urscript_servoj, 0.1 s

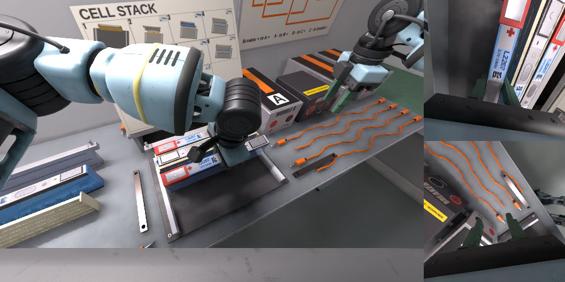R joints 130 51 -95 81 -82 98 -55, 565 -362 186, 1 0 -100, -100 7 -1, 50. L joints 130 6 -101 105 92 -84 33, 421 -24 101, 18 10 -98, 89 41 20, 32. Torso joints 418. Base. Head 0 50. Camera 186 0 459, 64 0 -77, 0 -100 0
servoj([2.2727, 0.8871, -1.6500, 1.4191, -1.4334, 1.7091, -0.9662]) # right
rq_move(139) # right
servoj([2.2636, 0.1082, -1.7617, 1.8296, 1.6038, -1.4724, 0.5694]) # left
rq_move(181) # left
set_torso([0.418])
set_base([0.000, 0.000, 0.0000])
set_head([0.0000, 0.8731])

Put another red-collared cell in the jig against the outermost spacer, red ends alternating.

servoj([2.2705, 0.8900, -1.6507, 1.4240, -1.4338, 1.7062, -0.9644]) # right
servoj([2.2526, 0.1055, -1.7757, 1.8274, 1.5866, -1.4641, 0.5717]) # left
rq_move(255) # left
set_torso([0.420])
set_base([0.000, 0.000, 0.0001])
